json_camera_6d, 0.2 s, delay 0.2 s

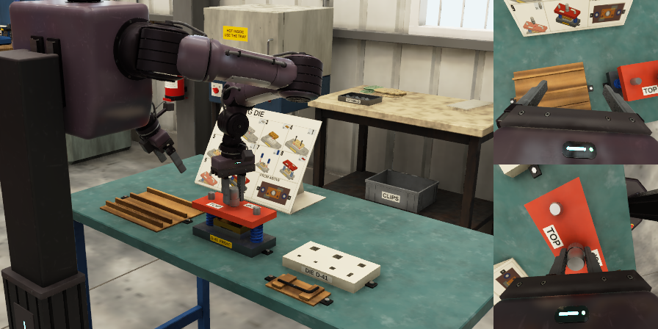R -36 90 1661, 0 95 31, -85 16 -50, 33. L -220 -5 1806, 41 73 54, 57 26 -78, 110. Base. Camera 724, 0 -95 -31
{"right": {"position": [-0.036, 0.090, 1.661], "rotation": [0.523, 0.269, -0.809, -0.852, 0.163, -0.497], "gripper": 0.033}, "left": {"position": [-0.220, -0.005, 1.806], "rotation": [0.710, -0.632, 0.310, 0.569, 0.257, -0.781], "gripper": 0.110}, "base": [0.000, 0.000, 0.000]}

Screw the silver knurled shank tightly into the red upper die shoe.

{"right": {"position": [-0.036, 0.091, 1.661], "rotation": [-0.186, 0.307, -0.933, -0.982, -0.057, 0.177], "gripper": 0.000}, "left": {"position": [-0.220, -0.005, 1.807], "rotation": [0.711, -0.631, 0.310, 0.569, 0.258, -0.780], "gripper": 0.110}, "base": [0.000, 0.000, 0.000]}
